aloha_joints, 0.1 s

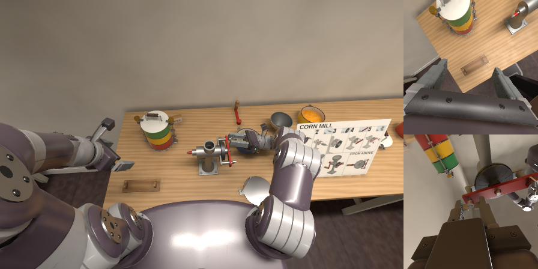R joints 26 82 31 41 -108 -113 -146, 455 -166 168, 1 98 22, -99 -2 15, 35. L joints 33 -15 11 147 46 27 63, 302 258 341, 42 -12 -90, -65 -73 -21, 94. Torso joints 900. Base. Head -3 56. Camera 14 -4 865, 56 -3 -83, -5 -100 0
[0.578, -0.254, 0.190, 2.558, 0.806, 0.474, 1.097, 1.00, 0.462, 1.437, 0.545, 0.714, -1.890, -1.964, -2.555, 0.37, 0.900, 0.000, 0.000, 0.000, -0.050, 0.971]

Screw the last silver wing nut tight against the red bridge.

[0.580, -0.255, 0.190, 2.558, 0.807, 0.474, 1.095, 1.00, 0.454, 1.429, 0.553, 0.722, -1.886, -1.959, -2.562, 0.00, 0.900, 0.000, 0.000, 0.000, -0.051, 0.971]
